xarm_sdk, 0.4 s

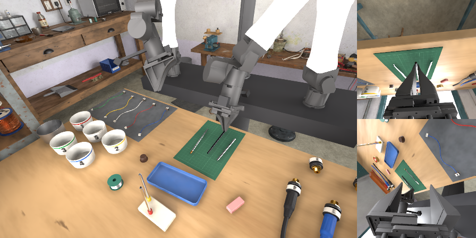R 344 -160 160, 23 50 -83, -72 -49 -49, 69. L 290 73 28, 48 -2 -88, 5 100 1, 5. Camera 763 246 474, -62 -48 -62, -55 83 -10
right.set_servo_cartesian([344.0, -159.9, 159.8, -149.5, 14.5, -47.5])
right.set_gripper_position(782)
left.set_servo_cartesian([289.9, 73.3, 28.1, 179.5, 28.9, 176.7])
left.set_gripper_position(55)

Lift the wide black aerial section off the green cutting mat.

right.set_servo_cartesian([345.2, -142.1, 149.9, -151.5, 18.2, -51.4])
right.set_gripper_position(668)
left.set_servo_cartesian([295.8, 75.1, 47.6, 177.4, 29.7, 161.9])
left.set_gripper_position(0)
